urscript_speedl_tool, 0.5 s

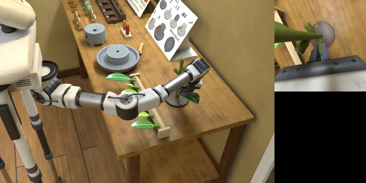R 227 1001 1090, -22 92 32, 97 18 14, 14. Base. Camera 1088, 0 68 74, 100 -1 0

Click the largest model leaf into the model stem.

speedl(in_tool([0.006, 0.001, -0.022, 0.00, 0.00, 0.00]), a=5)
rq_move(200)
set_base([0.000, 0.000, -0.002])
